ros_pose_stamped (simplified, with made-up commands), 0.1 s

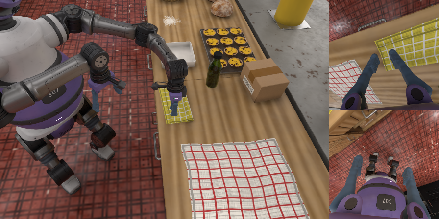R 436 88 174, 0 0 -100, 0 -100 0, 100. L 612 281 63, 7 -12 -99, -68 72 -13, 26. Camera 986 -233 871, -39 48 -79, 77 64 0
right_pose: {position: {x: 0.4364, y: 0.0878, z: 0.1738}, orientation: {x: 1.000, y: 0.000, z: 0.001, w: 0.000}}
right_gripper: {position: 0.1000}
left_pose: {position: {x: 0.6122, y: 0.2805, z: 0.0630}, orientation: {x: -0.367, y: 0.928, z: -0.066, w: 0.010}}
left_gripper: {position: 0.0264}

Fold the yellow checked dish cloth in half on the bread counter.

right_pose: {position: {x: 0.4365, y: 0.0877, z: 0.1737}, orientation: {x: 1.000, y: 0.000, z: 0.000, w: 0.000}}
left_pose: {position: {x: 0.6163, y: 0.2838, z: 0.0611}, orientation: {x: -0.320, y: 0.947, z: -0.023, w: -0.013}}
